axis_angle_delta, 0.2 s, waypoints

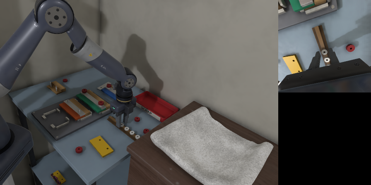R 335 -410 29, 0 0 -100, 84 -55 0, 31. Camera -380 -543 652, 84 9 -53, 17 -98 10

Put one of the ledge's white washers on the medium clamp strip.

position: 0.0 0.0 -0.5
